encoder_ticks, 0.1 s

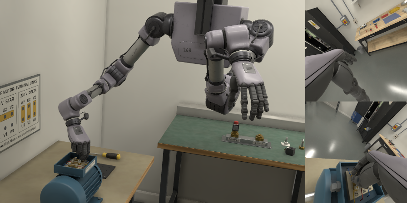R joints -12 40 94 74 -65 -70, 350 -402 214, 0 0 -100, 47 88 0, 0, tips 16 40 123, 21 56 125, 5 53 125, -11 40 59, -27 37 55. L joints 42 -13 102 -36 -110 20, 565 263 599, 0 0 -100, -80 -61 0, 96, tips 15 12 123, 26 -105 124, 5 -106 125, -16 -106 122, -40 -102 103. Torso joints 719. Base. Camera 1638 436 883, -89 -37 -26, -40 91 7
1914,2498,3114,2888,1309,1254,0,16,40,123,21,56,125,5,53,125,-11,40,59,-27,37,55,2523,1903,3208,1636,799,2278,96,15,12,123,26,-105,124,5,-106,125,-16,-106,122,-40,-102,103,719,0,0,2048

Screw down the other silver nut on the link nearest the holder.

1818,2487,3200,2739,1494,1573,1,17,54,117,20,45,121,5,46,121,-11,41,56,-27,38,53,2523,1903,3208,1635,800,2277,96,15,12,123,26,-105,124,5,-106,125,-16,-106,122,-40,-102,103,719,0,0,2048
